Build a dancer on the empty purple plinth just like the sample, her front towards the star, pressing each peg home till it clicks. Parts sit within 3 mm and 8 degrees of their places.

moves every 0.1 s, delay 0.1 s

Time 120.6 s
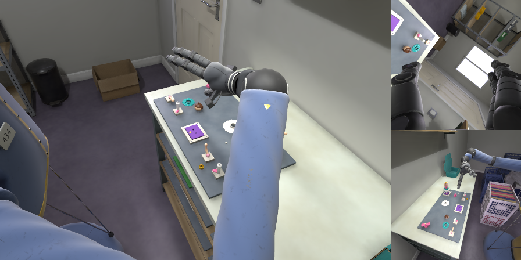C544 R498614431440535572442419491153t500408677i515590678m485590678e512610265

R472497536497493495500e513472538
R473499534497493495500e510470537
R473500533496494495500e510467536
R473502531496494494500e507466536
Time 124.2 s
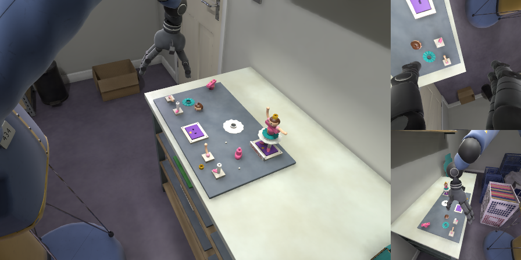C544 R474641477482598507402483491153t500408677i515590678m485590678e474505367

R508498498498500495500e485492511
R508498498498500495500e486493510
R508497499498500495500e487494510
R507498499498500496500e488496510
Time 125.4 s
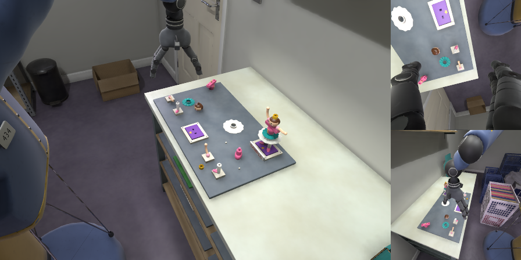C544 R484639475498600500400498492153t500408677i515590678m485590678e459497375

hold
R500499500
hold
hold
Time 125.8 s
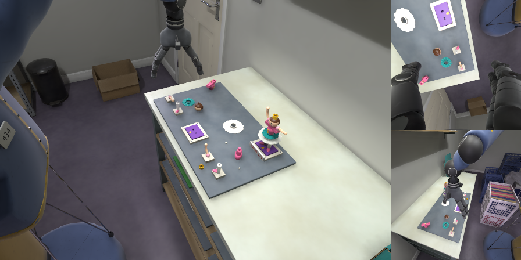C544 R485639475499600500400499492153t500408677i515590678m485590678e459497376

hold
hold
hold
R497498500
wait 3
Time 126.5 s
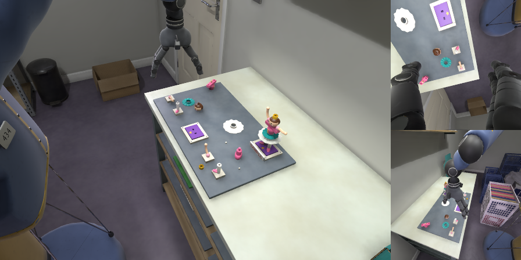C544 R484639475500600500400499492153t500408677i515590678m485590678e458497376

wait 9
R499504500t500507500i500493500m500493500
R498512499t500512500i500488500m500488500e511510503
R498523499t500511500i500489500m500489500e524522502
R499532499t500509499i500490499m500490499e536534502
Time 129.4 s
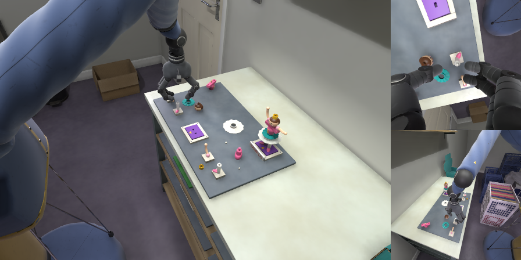C544 R484671474500600499400500492042t500462664i515526660m485526660e483524379

R509498488500503500500t500507499 B500500512
R510499486500503500500t500505500 B500500515
R512499483500503499500t500506500 B500500517
R514499481500504499500t500504499i500499499m500499499 B500500518
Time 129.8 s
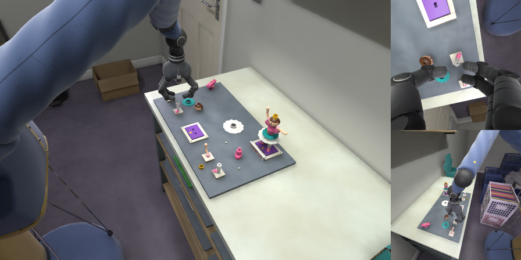C544 R485671474500600500400499492028t500472659i515522660m485522660e485524379

R514498480500504500500t500502500i500499500m500499500e508499485 B500500520
R515499479499504500500t500502499i500498499m500498499 B500500522
R516499478499505500500t500505498i500496499m500496499 B500500523
R517499477500505500500t500502500i500501500m500501500 B500500523
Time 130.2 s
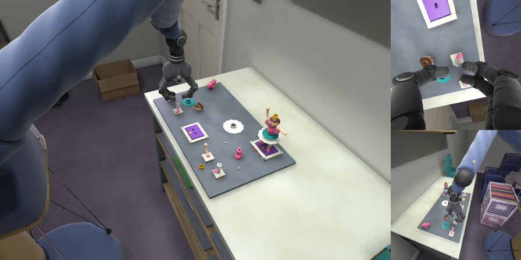C544 R485671474500600500400500492023t500475659i515521660m485521660e488523380

R517499477500505500500t500500501 B500500524
R516499477500505500500e510499482 B500500524
R516499478499504500500 B500500523
R516498479499504500500 B500500522
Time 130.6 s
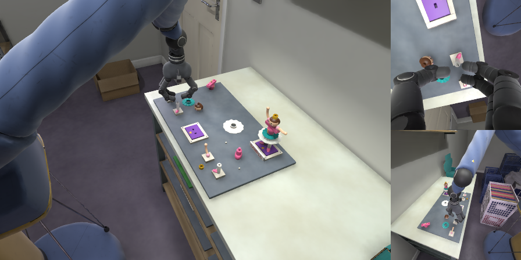C544 R485671473500600500400500493022t500477658i515521660m485521660e492522381

R514499480500504500500 B500500521
R513499482500504499500 B500500519
R512499484500504499500 B500500517
R510499486500503500500 B500500515
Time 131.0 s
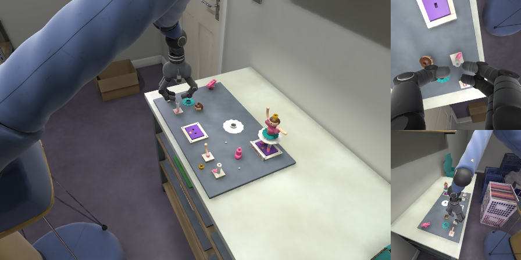C544 R485671474500600500400500493022t500477659i515522660m485522660e495522382

R508499488500502500500e505500490 B500500513
R506499490499502500500 B500500511
R504499493 B500500508
R502499496500501500500 B500500504
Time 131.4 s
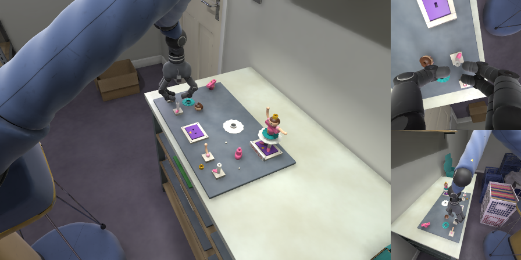C544 R485671474500600500400500492022t500477659i515522660m485522660e496521383

hold
hold
R498500500
R498504501e506510502
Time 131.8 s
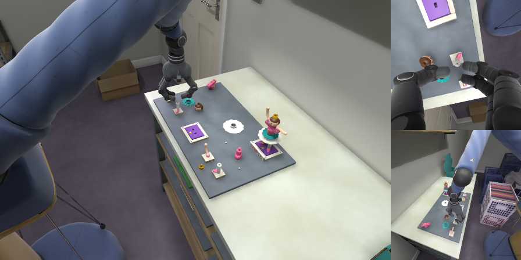C544 R485671474500600500400500493022t500477659i515522660m485522660e497521383

R498509501e510517503
R498514501e514524503
R498517501e512523505
R498518501
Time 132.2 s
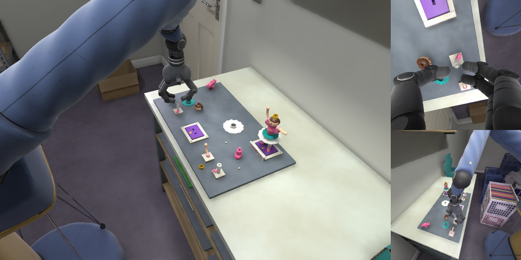C544 R484674474500600499400500493022t500477659i515522660m485522660e500526383

R498516500t500502500i500497500m500497500
R498513500t500503499i500498500m500498500
R499509500500500500500t500502500i500498500m500498500
R499505500t500503498i500498499m500498499
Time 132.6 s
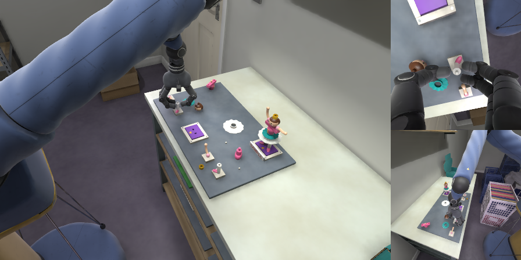C544 R484682474500600499400500492019t500479658i515520660m485520660e503532386

R498503500t500499500i500500501m500500501
Rt500502499i500498499m500498499
Rt500499502i500500501m500500501
Rt500503501i500496500m500496500
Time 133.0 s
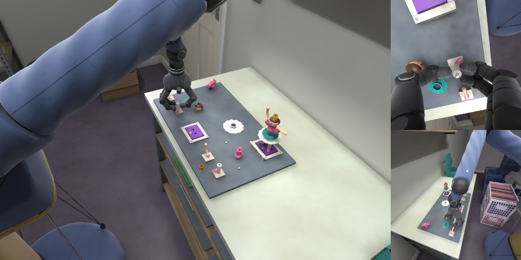C544 R484684474499600499400499492016t500480658i515519659m485519659e503534386

Rt500504501i500496501m500496501
Rt500505500i500495500m500495500
Rt500504500i500495500m500495500
Rt500499500i500499500m500495500
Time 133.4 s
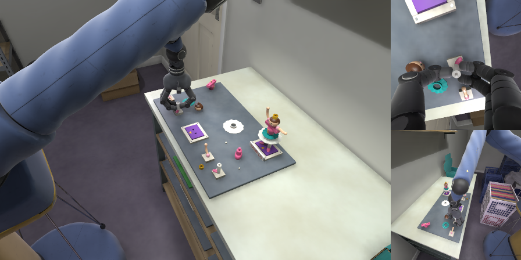C544 R484684474499600499400499492008t500484659i515515660m485514660e503534386

Rm500495500
Ri500500499m500495500
R499499500t500504497i500496498m500498498
Rt500510495i500492496m500495496
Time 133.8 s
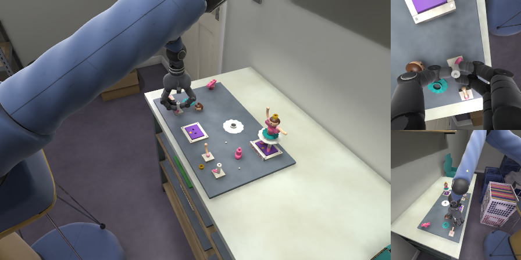C544 R484684474499600499400499492006t500483659i515514660m485508660e503534386

Ri500492496
Ri500491496
Rt500507496i500489495m500498499
Rt500508496i500488495m500498500
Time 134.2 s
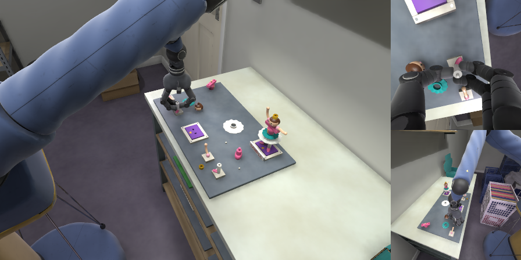C544 R484684474499600499400499493000t500487658i515515660m485504656e503534386

Rm500498500
Rt500509496i500487494m500498500
R499498500t500510495i500485493m500497499
R499494500
R499489500t500510494i500484492m500497499
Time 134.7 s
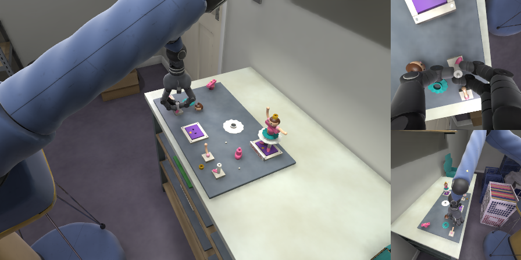C544 R484684474499600499400499493000t500488658i515515661m485502656e503534386

R500483497t500511493i500483491
R503480492m500497498
R510481481t500512493i500482491m500497498e503488479
R516484470499501501500i500482490e515498465
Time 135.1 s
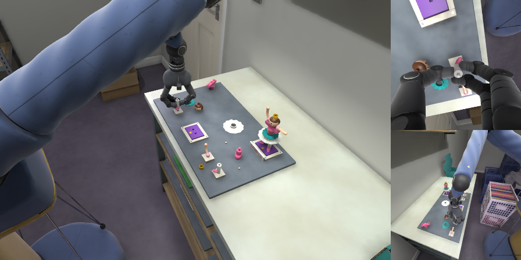C544 R485678472500600499400500492000t500488658i515515661m485501656e503530382

R520489461499502502500m500496498e525509455
R523494458499502502500t500514492i500480489e523508454
R523497457499502502500t500515491m500495497e522512453
R522499459499502501500t500516490i500479487m500494496e523519452
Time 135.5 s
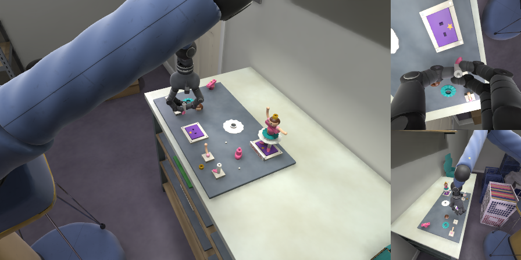C544 R493673457497600499400497495000t500488659i515515662m485500656e511530365

R520504462t500516489i500477486e518517459
R517508468499501501500t500517489m500493495
R510510480i500476486
R505511490e509516491
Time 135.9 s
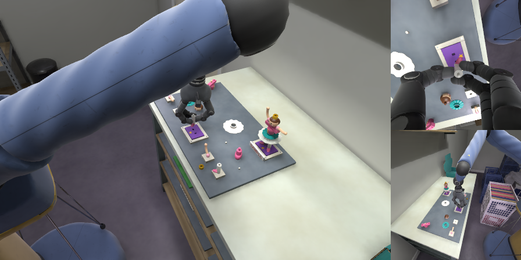C544 R502675441495600499400495497000t500488659i515515662m485500656e518536346

R501507497e507514497
hold
hold
hold
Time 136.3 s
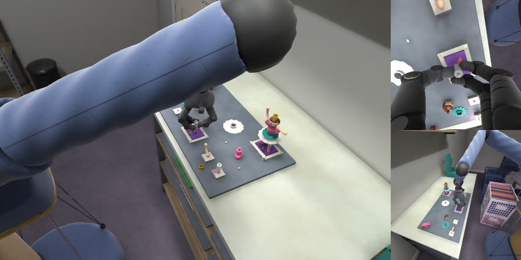C544 R504678438495600499400495497000t500488659i515515662m485500656e520540344

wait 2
R499499501
hold
R498498501
hold
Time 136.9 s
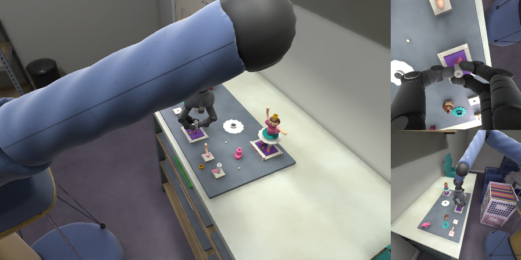C544 R504678438495600498400495497000t500488659i515515662m485500656e520540344

hold
R499501501
R498503501500500501500t500517490i500476485
R498504501
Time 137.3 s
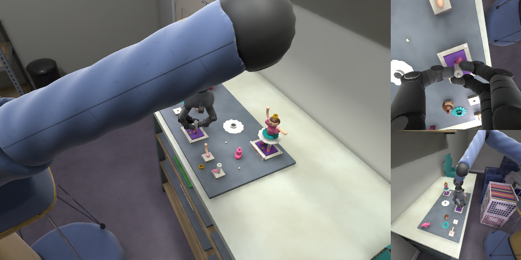C544 R504679439495600498400495497000t500488659i515515662m485500656e520540344

R499503500500500501500
R499502500
R498502500
R498502500
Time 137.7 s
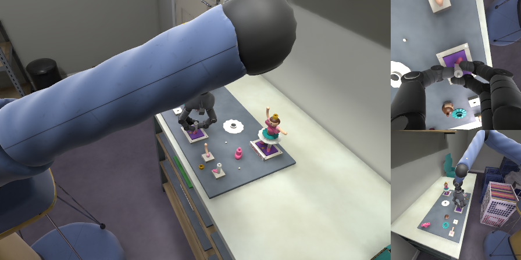C544 R504681439494600498400494497000t500488659i515516662m485500656e521542345

R498502500
Ri500475484
hold
R499501500
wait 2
R499499500
R499497500
hold
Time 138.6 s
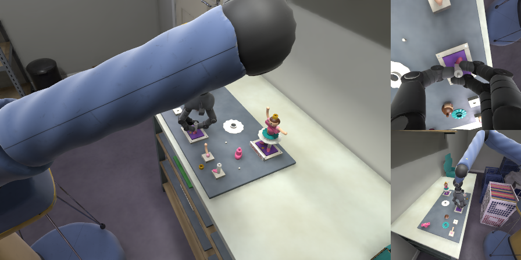C544 R503681439494600498400494497000t500488659i515516662m485500656e521542345

R499498500499500499500
R499500500
R499501500
R499501500
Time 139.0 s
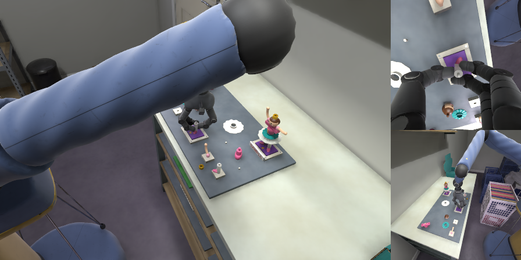C544 R504681439494600498400494497000t500488659i515515662m485500656e521542346

R499501500
hold
R499501500t500516491i500474483
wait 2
R499499500
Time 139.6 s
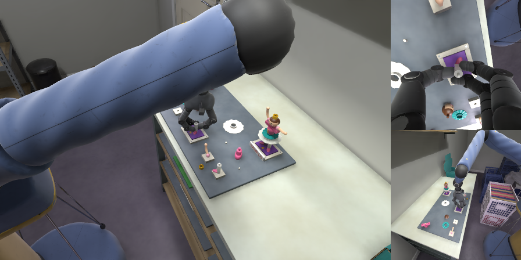C544 R504681439494600497400494497000t500488659i515516662m485500656e521542346

R499497500
R498496500
R498497501
R498499501
R498501501
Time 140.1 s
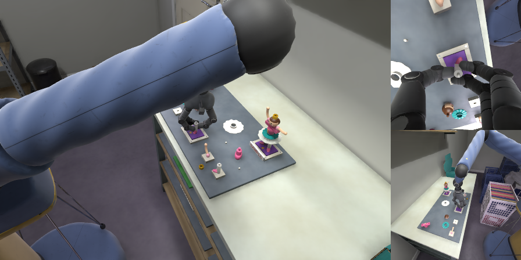C544 R504680439494600498400494497000t500488659i515515662m485500656e521542345

R499502500501501500500
R499502500
R499502500500500500500
hold
